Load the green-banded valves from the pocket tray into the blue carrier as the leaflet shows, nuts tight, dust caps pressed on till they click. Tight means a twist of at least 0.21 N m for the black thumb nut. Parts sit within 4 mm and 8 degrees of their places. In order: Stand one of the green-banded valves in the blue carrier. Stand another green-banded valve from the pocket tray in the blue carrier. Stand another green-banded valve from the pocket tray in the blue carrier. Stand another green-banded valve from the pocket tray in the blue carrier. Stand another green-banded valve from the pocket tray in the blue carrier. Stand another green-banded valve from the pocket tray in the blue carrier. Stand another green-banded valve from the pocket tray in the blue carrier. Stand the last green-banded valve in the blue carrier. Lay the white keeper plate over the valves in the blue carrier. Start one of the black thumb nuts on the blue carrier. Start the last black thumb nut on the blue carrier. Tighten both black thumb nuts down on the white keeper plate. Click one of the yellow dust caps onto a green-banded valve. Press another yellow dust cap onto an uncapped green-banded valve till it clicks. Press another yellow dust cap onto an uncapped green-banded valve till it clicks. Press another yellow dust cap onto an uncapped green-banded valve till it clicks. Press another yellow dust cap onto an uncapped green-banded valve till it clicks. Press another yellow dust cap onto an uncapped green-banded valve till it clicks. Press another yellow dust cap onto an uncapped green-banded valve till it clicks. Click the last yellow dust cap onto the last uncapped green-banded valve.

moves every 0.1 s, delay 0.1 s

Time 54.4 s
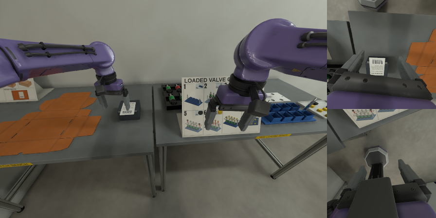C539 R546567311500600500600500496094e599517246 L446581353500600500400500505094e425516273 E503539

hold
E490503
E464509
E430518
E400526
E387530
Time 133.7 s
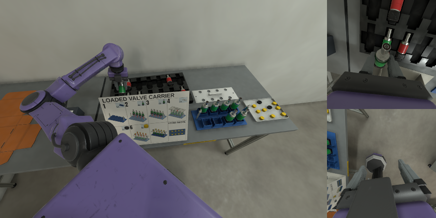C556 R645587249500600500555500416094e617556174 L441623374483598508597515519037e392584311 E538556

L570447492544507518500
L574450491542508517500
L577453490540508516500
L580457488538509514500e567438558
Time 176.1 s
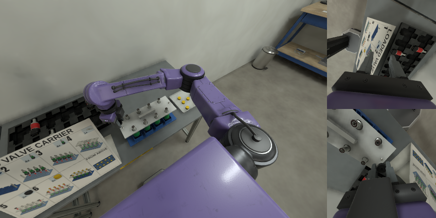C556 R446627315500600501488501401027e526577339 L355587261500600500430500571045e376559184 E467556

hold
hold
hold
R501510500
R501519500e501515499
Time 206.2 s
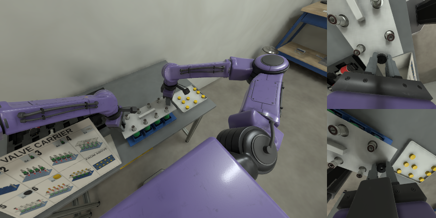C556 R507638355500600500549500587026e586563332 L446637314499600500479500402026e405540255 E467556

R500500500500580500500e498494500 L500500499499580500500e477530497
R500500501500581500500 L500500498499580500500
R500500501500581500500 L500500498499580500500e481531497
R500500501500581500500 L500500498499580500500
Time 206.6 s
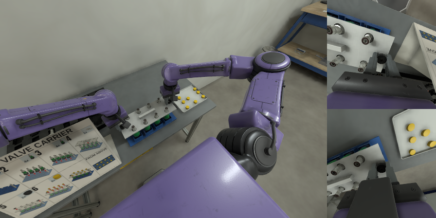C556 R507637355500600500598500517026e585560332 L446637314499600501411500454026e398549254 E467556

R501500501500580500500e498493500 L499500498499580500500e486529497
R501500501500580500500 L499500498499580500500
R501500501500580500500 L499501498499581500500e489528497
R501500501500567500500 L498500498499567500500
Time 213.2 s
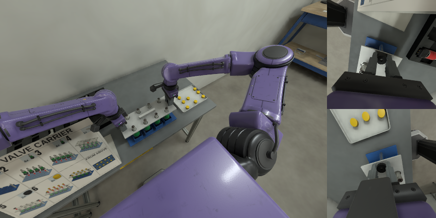C556 R507638355500600500538500407026e583556332 L446637314500600501438500579026e397550254 E467556

hold
hold
R501500501501500500514 L499500499500499500514
R501500501501500500507 L499500499500499500508
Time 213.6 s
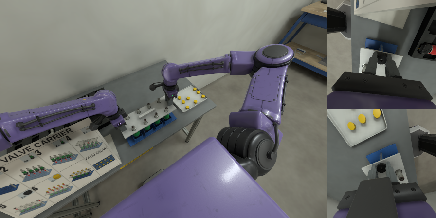C556 R507638355500600500535500406026e583556332 L446637314500600500441500581032e397550254 E467556

hold
L501500500
hold
hold
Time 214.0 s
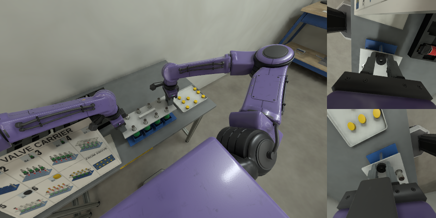C556 R507638355500600500535500406028e583556332 L446637314500600500441500580034e397550254 E467556

R501500500
hold
R500499499500496500500 L500500500500496500500
R500499499500475500500e502504500 L500500500500477500500
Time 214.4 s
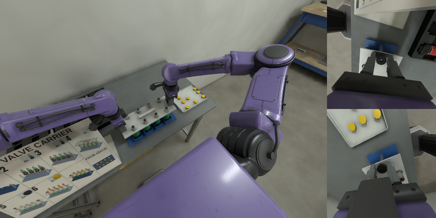C556 R507638356500600501535501406033e584556332 L446637314500600500440500580034e397550254 E467556

R500500500500451500500 L500500500500454500500e510484502
R500500500500432500500 L500499500500436500500
R500500500500423500500e503510501 L501499500500428500500e517476502
R500500500500421499500 L500499500500426500500
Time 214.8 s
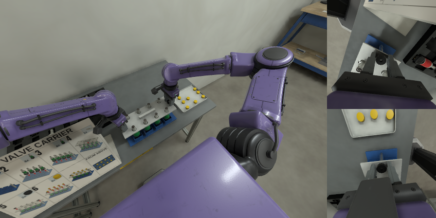C556 R507638355500600500577500436033e584558332 L446638314500600500410500543034e401544254 E467556

R500500500500420499500 L500500500500425500500e521477503
R500500500500420500500 L499500500500425500500
R500500500500420500500e503510500 L500499500500425500500
R500500500500420500500 L500499500500425500500
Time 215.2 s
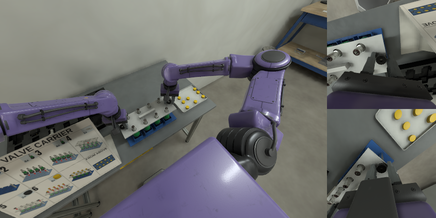C556 R507638355500600500598500519033e585561332 L446638314500600500407500463034e409536255 E467556

R501500500500420500500 L500499500500425500500e530477502
R500500500501420500500 L500500500500425500500
R500500500500420500500 L499500500500425500500e532482501
R499500500501420500500 L499500500500425500500
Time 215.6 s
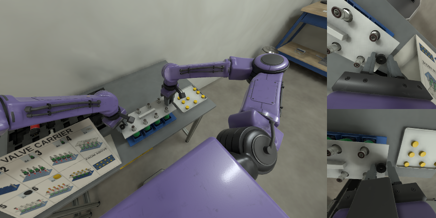C556 R507638356500600500547500588033e586563332 L446638314500600500466500406034e419529256 E467556

R500500500500420499500 L499499500501425500500e534485500
R500499500500420500500 L500499500501425500500
R500499499500424500500e501507500 L500499500501429500500
R500500499500445500500 L500500500500448500500
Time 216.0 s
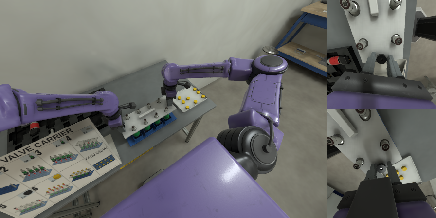C556 R507638356500600500461500592033e586565332 L446638314500600500547500412034e431524256 E467556

R500500500501469500500 L500500500500471500500
R500500500 L500500500500489500500
hold
R500500499500499500500
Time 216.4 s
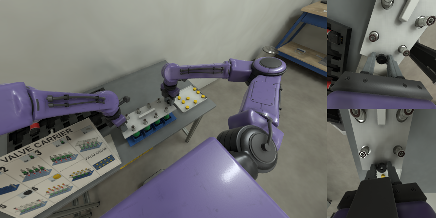C556 R507638356500600500430500571033e586566332 L446638314500600500575500434034e434523256 E467556

hold
R500500500
hold
R500500500500500500466 L500500500500500500466
hold
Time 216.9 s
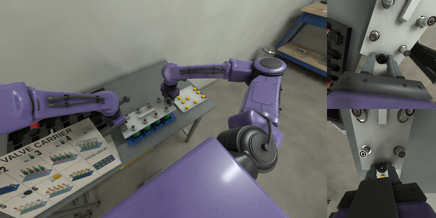C556 R507638356500600500429500571033e586566332 L446638314500600500575500434033e434523256 E467556

hold
hold
R500500500500514500500 L499500500500513500500
R500500500500537500500 L499500500500535500500e481505500
R500500500500560500500 L499500500500556500500
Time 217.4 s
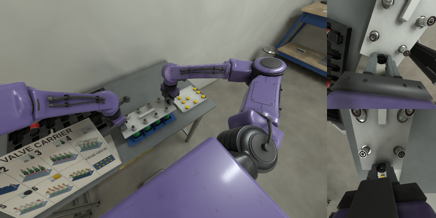C556 R507638356500600500434500575027e586565332 L446638314500600500571500429026e433523256 E467556

R500500500500573500500 L499500500500569500500e464512500
R500500500500578500500e500497500 L499500500500574500500
R500500500500580500500 L500500500500575500500
R500500500500580501500 L500500499499575500500e462520499
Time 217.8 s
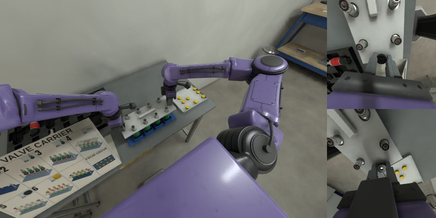C556 R507638355500600500506500600027e586564332 L446638314500600500504500400026e422527256 E467556

R500500500500580501500 L500500499499575500500
R500500500500580501500 L500500499499575500500
R500500501500580501500 L500500499499575500500e468525498
R500500501500581501500 L499500499499575500500
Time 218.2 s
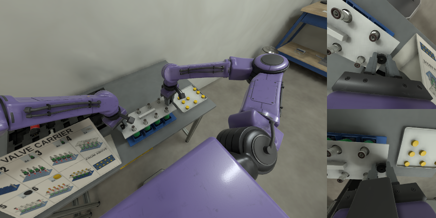C556 R507638355500600500581499558027e585562332 L446638314499600501429500430026e411534255 E467556

R500500501500581501500e499495500 L499500499499575500500e471529497
R500500501500580501500 L499500498499575500500
R500500501500580501500 L499501498499575500500e476529497
R500500501500580501500 L499501498499575500500
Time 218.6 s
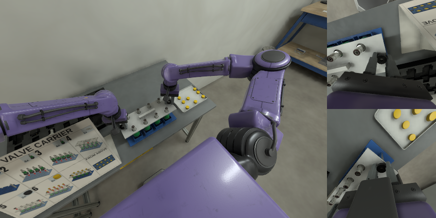C556 R507638355500600500596500473027e584559332 L446638314500600501400500506026e403542254 E467556

R501500501501580500500e499493499 L499501498499575500500e481528498
R501500501501567500500 L499501498499563500500
R501500501501543500500 L498501498499541500500
R501500501501521500500
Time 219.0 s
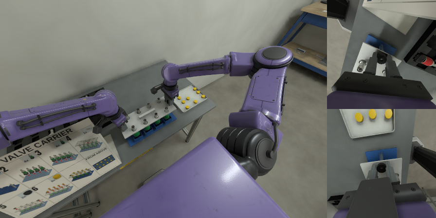C556 R507638355500600500545500411027e584557332 L446638314500600501433500574026e398550254 E467556

hold
hold
hold
R501500500501499500515 L498501499499499501515
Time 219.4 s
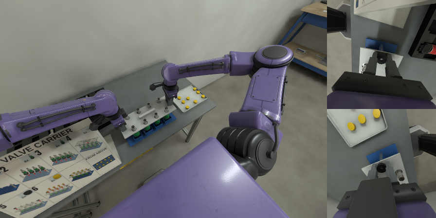C556 R507638355500600500535500406027e583556332 L446638314500600501441500581026e397550254 E467556

R501500500501499500507 L498501499499499501507
L499500499
hold
R500500500500496500500 L501499499500496500500
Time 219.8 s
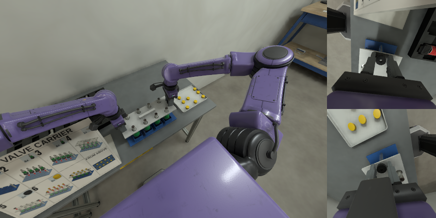C556 R507638355500600500535500406034e584557332 L446638314499600500441500581033e398550254 E467556

R500500500500477500500 L501500499500477500500e503494500
R500500500500454500500 L501500500500454500500
R500500500500436500500 L500500500500436500500e513480502
R500500500500428500500 L500499500500427500500
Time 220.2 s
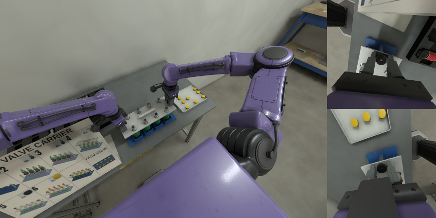C556 R507638355500600500560500420034e584558332 L446638314499600500421500561033e400547255 E467556

R501500500500425499500e503509501 L500499500501425500500e518475502
R500499500500424500500 L500499500501425500500
R500500500500424500500 L500500500501425500500
R500500500500425500500e502508500 L499500500500425500500e526475502
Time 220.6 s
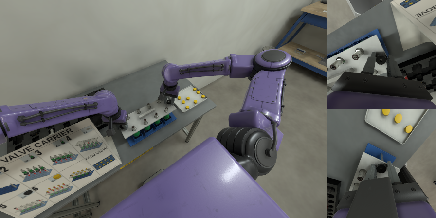C556 R507638355500600500600500490034e585561332 L446638314500600500402500483033e406538255 E467556

R500500500500425500500 L500500500500425500500
R500500500501425500500 L500499500500425500500e528479501
R500500500501424500500 L500499500500425500500
R500500500501424500500 L500499500500425500500
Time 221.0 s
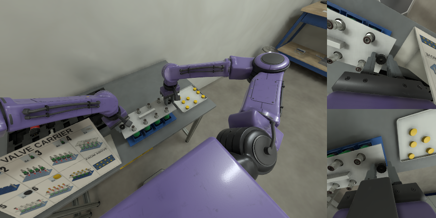C556 R507638356500600500574500567034e586563332 L446638314500600500447500415033e416531256 E467556

R500500499500424499500e501507500 L500499500500425500500e534482501
R500500500500425499500 L500499501501425500500
R500500500500425499500 L499500501501425500500
R500500500500429500500 L499500500500429500500e534489501
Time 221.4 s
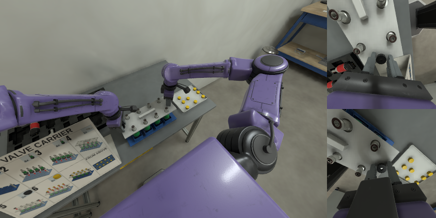C556 R507638355500600500499500600034e586564332 L446638314500600500528500404033e428525256 E467556

R500499500500448500500 L499500500500448500500
L500499500500471500500
R500499500501489500500
hold
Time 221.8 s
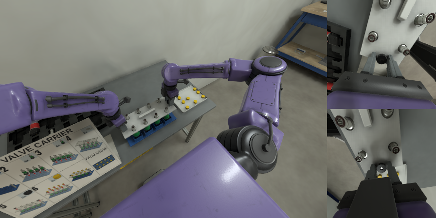C556 R507638356500600500447500585034e586565332 L446638314500600500574500433033e434523256 E467556

R500500499500499500500
hold
R500500500
hold
R499500500500500500466 L500500500500500500467
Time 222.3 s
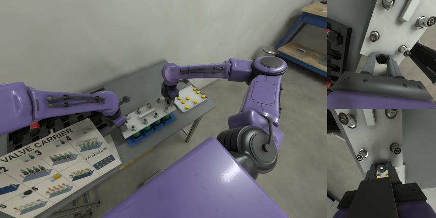C556 R507638356500600500445500584034e586565332 L446638314500600500575500433033e434523256 E467556

hold
L499500500
hold
R500500500500513500500 L499500500500512500500
R500500500500535500500e500500500 L499501500500535500500e482505500
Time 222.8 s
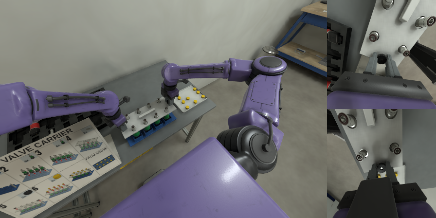C556 R507638356500600500445500584026e586565332 L446638314500600500575500433026e433523256 E467556

R500500500500556500500 L499501500500556500500
R500500500500569500500 L499501500500569500500e464512499
R500500500500574500500 L499501499500574500500
R500500500500575500500 L499501499500575500500e461518499
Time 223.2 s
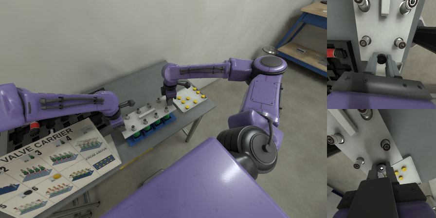C556 R507638355500600500501500600026e586564332 L446638314500600500526500403026e424526256 E467556

R500500500500576500500e499495500 L499501499500575500500
R500500500500576500500 L499501499500575500500
R500500501500576500500 L499501499499576500500e466524498
R500500501500575500500 L499501499499576500500
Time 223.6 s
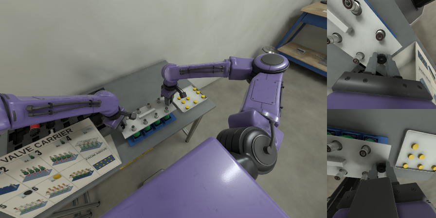C556 R507638355500600500575500566026e585562332 L446638314499600500446500416026e413532256 E467556

R500500501500575500500e499495500 L499501499499576500500e469528498
R500500501500576500500 L499501499499575500500
R500500501500576501500 L499501499499575500500e474529498
R500500501500576501500 L499501499499576500500
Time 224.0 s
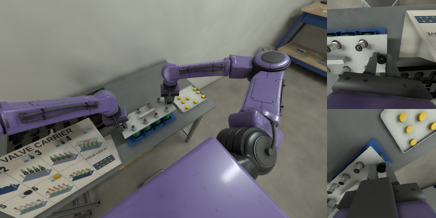C556 R507638355500600500599500488026e584560332 L446638314500600501401500484026e404541255 E467556

R501500501500575500500e499493499 L499501499499576500500e479529498
R501500501500575500500 L499501499499576500500
R501500501500563500500 L499501499499563500500
R501500501501541500500 L499501499499541500500e491517499
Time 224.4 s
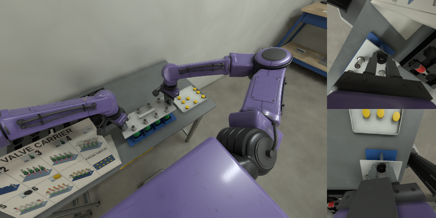C556 R507638355500600500558500419026e584557332 L446638314500600500422500563026e398549254 E467556

hold
hold
hold
hold
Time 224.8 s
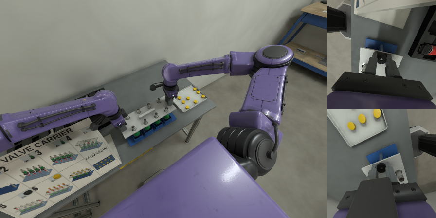C556 R507638355500600500535500406026e583556332 L446638315500600500441500581026e397551254 E467556

R501500501500500500515 L499501499500500500515
R501500501500500500508 L499501499500500500507
R500500500
hold
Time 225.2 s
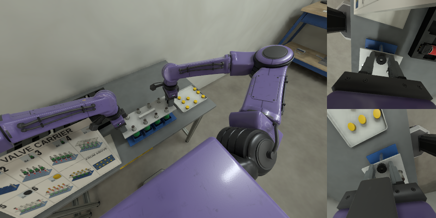C556 R507638356500600500535500406034e583556332 L446638314500600501441500581033e397551254 E467556

R500500499501496500500 L500500499499496500500
R500500500501478500500e502505500 L500500499500477500500
R500500500500456500500 L500500500500455500500
R500500500500439500500 L500500500500437501500e514477502
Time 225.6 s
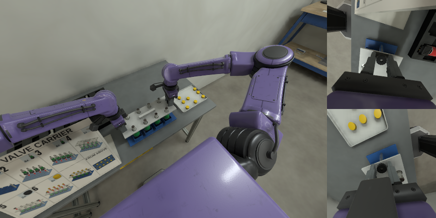C556 R507638355500600501545501411034e584557332 L446638314500600500432500573033e398549254 E467556

R500500500500432500500 L500499500500429500500
R501500500500430500500e503509500 L500499500500427500500e519475503
R500500500500429500500 L500499500500426500500
R500500500500429499500 L500500500500426500500e523475503
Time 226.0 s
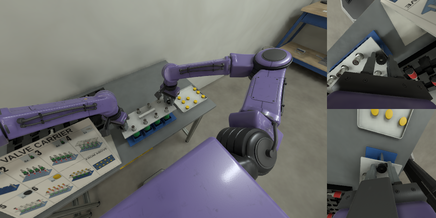C556 R507638355500600500594500465034e585560332 L446638314500600500400500505033e404541255 E467556

R500500500501429500500 L499500500500426500500
R500500500501429500500e502508500 L500500500500426500500e526477502
R500500499500429500500 L500499500500426500500
R500499499500429500500 L500499500500426500500e530479501
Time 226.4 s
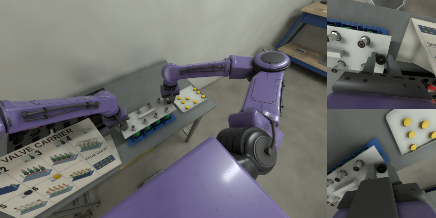C556 R507638356500600501591500542034e585562332 L446638314500600500428500430033e413533256 E467556

R500499500500432499500 L500499500500426500500
R500500500500451500500 L499499500501427500500e532482501
R500500500500472500500 L500499501501427500500
L500499500500427500500
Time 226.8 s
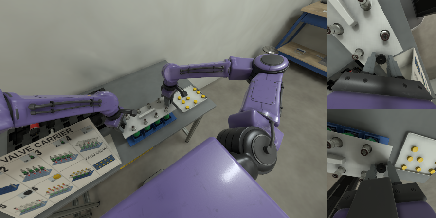C556 R507638355500600500544500590034e586563332 L446638314500600500502500400033e423527256 E467556

L500500500500430500500e534488501
L500500500500449500500
hold
L499500500
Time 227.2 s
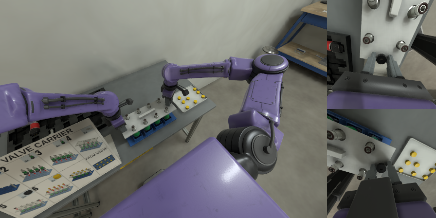C556 R507638356500600500539500592034e585563332 L446638314500600500567500426033e432524257 E467556

hold
hold
L500499500500500500500
hold
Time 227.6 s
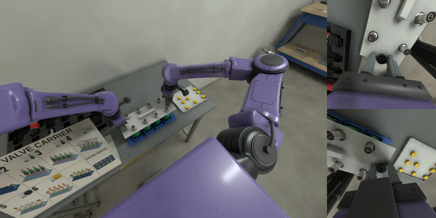C556 R507638356500600500540500592034e586563332 L446638314500600500570500429033e432524257 E467556

R500500500500500500466 L500500500500500500466
L500500500
hold
hold
R500500500500509500500 L500500500500513500500
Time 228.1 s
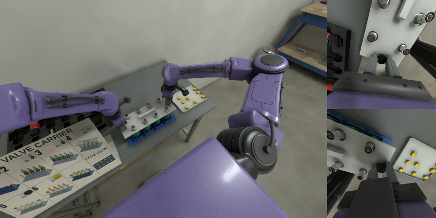C556 R507638355500600500540500592027e586563332 L446638314500600500570500429026e432524257 E467556

R500500500500525500500e500500500 L500500500500535500500e482505499
R500500500500540500500 L500501500500558500500
R500500501500549500500 L500501500500571500500e464514499
R500500501500553500500 L500501500500576500500
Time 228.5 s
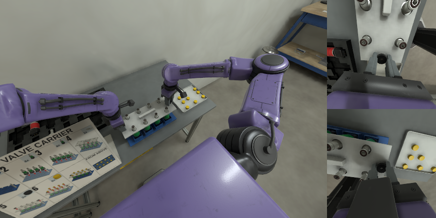C556 R507638355500600500568500573027e586563332 L446638314500600500528500404026e426526256 E467556

R500500501500554500500 L500501499500577500500e462519499
R500500501500554500500e499496500 L500501499500577500500
R500500501500554500500 L500501499500577500500
R500500501500554500500 L500501499499577500500e466526498
